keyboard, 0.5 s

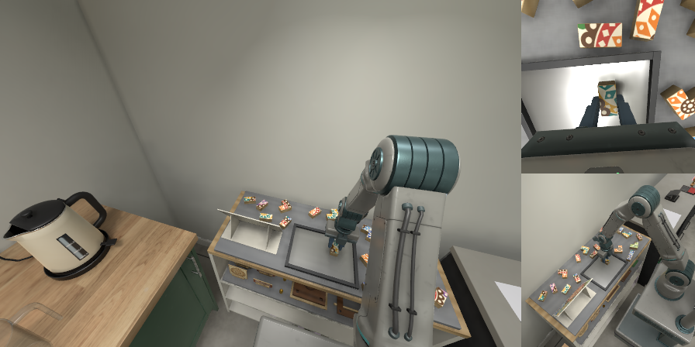R 302 707 418, 0 100 0, 95 0 -31, 28. Base. Camera 1555, 0 62 78, 100 0 0

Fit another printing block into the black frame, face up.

> r7 z15
